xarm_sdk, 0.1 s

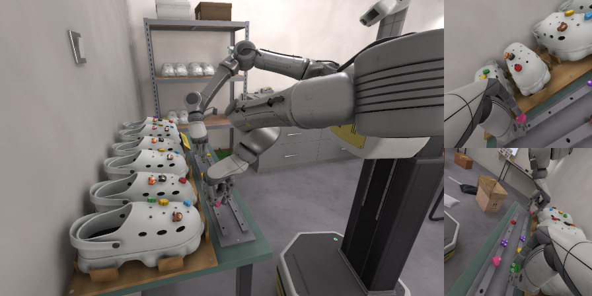R 637 -75 49, -3 0 -100, -13 99 1, 8, tips 16 32 134, 17 66 135, 7 47 73, -11 44 64. L 582 218 52, 2 0 -100, -97 -26 -2, 7, tips 16 -34 135, 17 -67 136, 7 -48 72, -11 -44 64. Camera 586 733 430, -3 -92 -39, -100 3 -1
right.set_servo_cartesian([636.6, -74.7, 48.9, 179.6, -1.8, -172.4])
right.set_gripper_position(67)
right.move_thumb(15.6, 32.3, 133.8)
right.move_index(16.7, 65.8, 135.3)
right.move_middle(7.2, 47.5, 72.5)
right.move_ring(-10.9, 44.4, 63.8)
left.set_servo_cartesian([582.4, 218.5, 51.7, -178.6, -0.2, -75.0])
left.set_gripper_position(56)
left.move_thumb(15.8, -34.3, 134.7)
left.move_index(17.0, -67.3, 135.9)
left.move_middle(7.1, -47.5, 71.9)
left.move_ring(-10.8, -44.4, 63.6)

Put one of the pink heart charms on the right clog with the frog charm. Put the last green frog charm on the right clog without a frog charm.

right.set_servo_cartesian([635.7, -74.5, 49.0, 179.6, -1.8, -172.4])
right.set_gripper_position(0)
right.move_thumb(16.4, 42.7, 131.2)
right.move_index(18.8, 55.8, 132.3)
right.move_middle(7.2, 47.5, 69.6)
right.move_ring(-10.9, 44.9, 62.2)
left.set_servo_cartesian([582.2, 218.7, 52.0, -178.6, -0.2, -75.0])
left.set_gripper_position(0)
left.move_thumb(16.9, -40.4, 133.4)
left.move_index(17.8, -61.2, 134.4)
left.move_middle(7.1, -47.4, 71.2)
left.move_ring(-10.8, -45.0, 63.7)
